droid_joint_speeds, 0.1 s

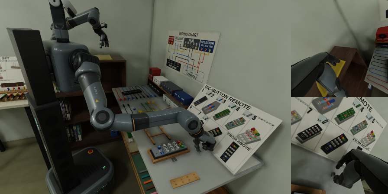R joints -21 48 34 86 45 -53 12, 351 -757 38, 7 -3 -100, 75 -66 7, 9, tips 17 29 124, 25 64 125, 6 44 75, -13 40 67. L joints 97 92 -56 122 -92 107 -98, 429 215 410, 0 0 -100, -82 -57 0, 96, tips 17 13 122, 29 -106 123, 6 -107 125, -18 -107 121. Torso joints 625. Camera -233 -870 555, 67 59 -44, 68 -73 6

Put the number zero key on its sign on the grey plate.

[0.01, 0.01, -0.01, -0.01, 0.00, 0.00, 0.00, 0.91, 0.000, 0.000, 0.000, 0.000, 0.000, 0.000, 0.000, 0.000, 0.000, 0.000, 0.000, 0.000, 0.00, -0.02, -0.01, -0.01, -0.01, 0.00, 0.00, 0.00, 0.000, 0.000, 0.000, 0.000, 0.000, 0.000, 0.000, 0.000, 0.000, 0.000, 0.000, 0.000, 0.000]
